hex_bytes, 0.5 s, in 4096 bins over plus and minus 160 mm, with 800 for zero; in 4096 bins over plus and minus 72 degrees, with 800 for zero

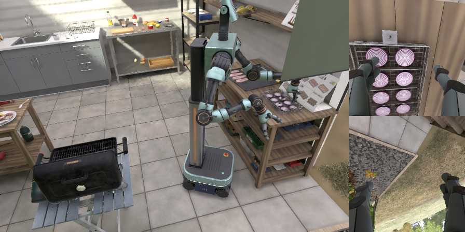R 563 909 1073, 55 82 -17, 68 -32 66, 126, tips 0 -75 146, 12 74 147, -12 74 147. L 839 988 1498, -14 99 -3, -97 -14 -20, 106, tips 0 62 149, 12 -61 149, -12 -61 149. Base. Camera 1870, -3 58 81, 100 6 0

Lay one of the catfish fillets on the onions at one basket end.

8008008008008008000008008008008008008008008008007DF7FD7FF8008017F20028007F17F68008157F78008177F7800800800
